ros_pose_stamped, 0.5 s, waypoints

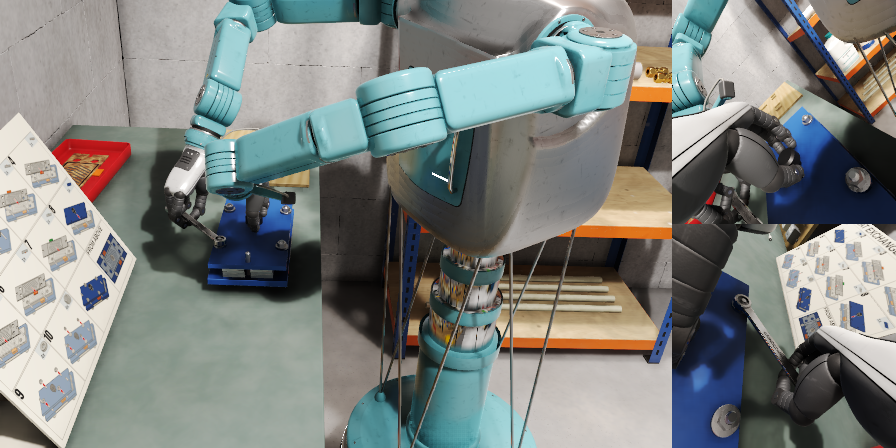R 523 -157 41, 0 0 -100, 85 52 0, 0, tips 17 42 106, 19 51 108, 7 45 63. L 428 -79 77, -12 -23 -97, 46 85 -26, 25, tips 17 -29 124, 26 -66 125, 7 -71 126. Base. Camera 780 878 635, -41 -77 -49, -89 45 5
right_pose: {position: {x: 0.5228, y: -0.1568, z: 0.0408}, orientation: {x: -0.487, y: -0.873, z: 0.001, w: 0.000}}
right_gripper: {position: 0.0000}
right_thumb: {thumb_x: 0.0170, thumb_y: 0.0416, thumb_z: 0.1058}
right_index: {index_x: 0.0192, index_y: 0.0513, index_z: 0.1081}
right_middle: {middle_x: 0.0066, middle_y: 0.0449, middle_z: 0.0629}
left_pose: {position: {x: 0.4281, y: -0.0788, z: 0.0771}, orientation: {x: -0.243, y: -0.961, z: 0.126, w: 0.031}}
left_gripper: {position: 0.0249}
left_thumb: {thumb_x: 0.0172, thumb_y: -0.0286, thumb_z: 0.1240}
left_index: {index_x: 0.0264, index_y: -0.0659, index_z: 0.1250}
left_middle: {middle_x: 0.0068, middle_y: -0.0710, middle_z: 0.1262}
base: {forward: 0.0000, left: 0.0000, turn_left: 0.000}

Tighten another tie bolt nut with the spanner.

right_pose: {position: {x: 0.5228, y: -0.1569, z: 0.0404}, orientation: {x: -0.487, y: -0.873, z: 0.001, w: 0.001}}
right_gripper: {position: 0.0002}
right_thumb: {thumb_x: 0.0182, thumb_y: 0.0481, thumb_z: 0.1028}
right_index: {index_x: 0.0204, index_y: 0.0439, index_z: 0.1034}
right_middle: {middle_x: 0.0065, middle_y: 0.0449, middle_z: 0.0628}
left_pose: {position: {x: 0.4393, y: -0.0745, z: 0.1115}, orientation: {x: -0.068, y: -0.991, z: 0.110, w: 0.024}}
left_gripper: {position: 0.0391}
left_thumb: {thumb_x: 0.0157, thumb_y: -0.0193, thumb_z: 0.1238}
left_index: {index_x: 0.0242, index_y: -0.0727, index_z: 0.1254}
left_middle: {middle_x: 0.0061, middle_y: -0.0743, middle_z: 0.1255}
base: {forward: -0.0001, left: 0.0000, turn_left: 0.000}
